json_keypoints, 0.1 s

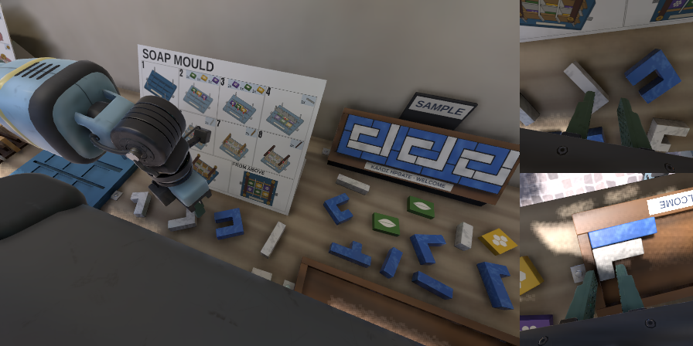R 264 -377 895, -25 12 -96, 1 99 12, 26. L 321 234 928, 1 -1 -100, -33 -94 1, 30. Base. Head 21 53. Camera 173 26 1326, 56 21 -80, 36 -93 0
{"right": {"points": [294.2, -391.4, 1010.7, 263.6, -400.1, 892.8, 263.9, -354.8, 898.2]}, "left": {"points": [320.0, 235.6, 1048.3, 312.8, 210.7, 928.4, 329.5, 258.3, 928.1]}, "base": [0.0, 0.0, 0.000], "head": [0.366, 0.926]}

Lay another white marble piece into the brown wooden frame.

{"right": {"points": [294.1, -391.5, 1011.2, 263.6, -404.0, 892.8, 263.9, -350.9, 899.2]}, "base": [-0.1, -0.2, 0.000]}
